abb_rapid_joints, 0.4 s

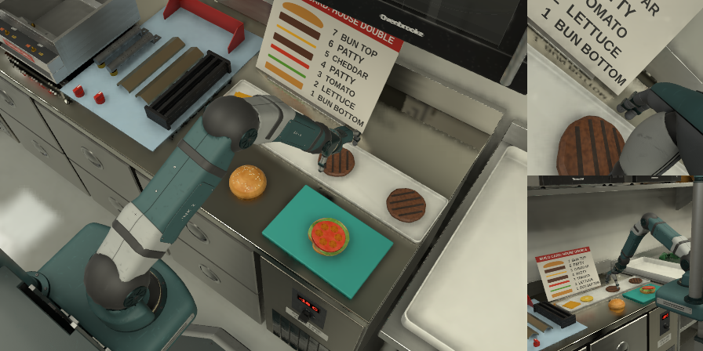R joints 8 54 90 -3 0, 710 -75 40, 3 -1 -100, 99 -14 3, 96, tips 15 -16 121, 21 110 122, 4 111 122. Torso joints 735. Base. Camera -46 -446 1207, 42 35 -84, 61 -79 -3
MoveAbsJ [7.9,53.7,90.3,-2.9,-0.1], vmax, fine, tool0;
g_MoveTo 96.0;
Set_thumb [14.9,-16.4,120.5];
Set_index [21.5,110.3,121.8];
Set_middle [3.8,111.4,122.4];
Set_torso [735.1];
Set_base [0.0,0.0,0.0];

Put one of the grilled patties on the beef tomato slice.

MoveAbsJ [7.9,56.8,89.7,-5.8,-0.3], vmax, fine, tool0;
Set_thumb [14.9,-16.5,120.5];
Set_index [21.4,109.7,121.6];
Set_middle [3.8,111.2,122.5];
